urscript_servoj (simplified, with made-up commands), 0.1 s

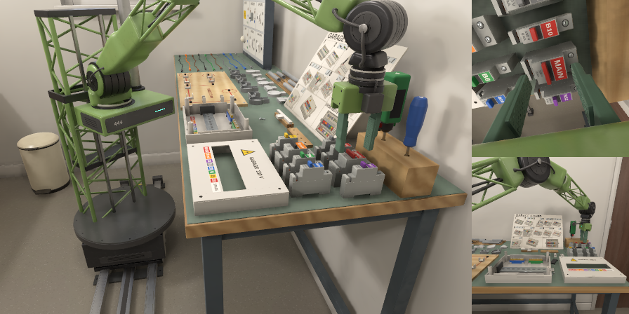R joints 3 54 58 0 69 38, 1087 -54 84, 0 0 -100, 65 76 0, 55. Torso joints 558. Base. Camera 1290 -700 377, -57 69 -45, 78 63 0
servoj([0.0517, 0.9368, 1.0053, -0.0030, 1.1998, 0.6570])
rq_move(121)
set_torso([0.558])
set_base([0.000, 0.000, 0.0000])

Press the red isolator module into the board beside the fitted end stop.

servoj([0.0529, 0.9446, 1.0282, 0.0034, 1.1660, 0.6535])
set_base([0.000, 0.000, -0.0001])
